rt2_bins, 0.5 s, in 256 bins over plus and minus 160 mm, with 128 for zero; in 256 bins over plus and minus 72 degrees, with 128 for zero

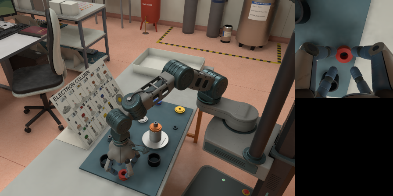R 351 505 63, 0 0 -100, 38 93 0, 50, tips 0 -34 157, 35 0 157, 0 35 157, -35 0 157. Camera -106 949 890, 48 -64 -59, -80 -60 0

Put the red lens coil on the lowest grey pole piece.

0 128 128 105 128 128 128 192 128 133 128 123 128 128 128 123 128 134 128 128
